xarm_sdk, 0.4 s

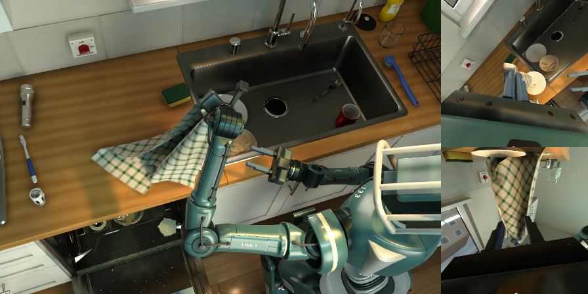R 373 262 1049, 52 84 16, -81 55 -22, 43. L 455 378 1277, 71 -16 -68, -65 -52 -55, 2. Camera -150 671 2241, 43 -24 -87, -33 -94 9
right.set_servo_cartesian([373.2, 261.9, 1049.1, -54.5, 74.0, 2.3])
right.set_gripper_position(332)
left.set_servo_cartesian([454.7, 378.4, 1276.9, -140.8, -28.6, -72.4])
left.set_gripper_position(16)

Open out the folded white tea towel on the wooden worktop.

right.set_servo_cartesian([363.5, 259.6, 1045.8, -0.2, 78.0, 56.9])
left.set_servo_cartesian([437.3, 375.5, 1357.7, -147.2, -38.4, -46.7])
left.set_gripper_position(0)
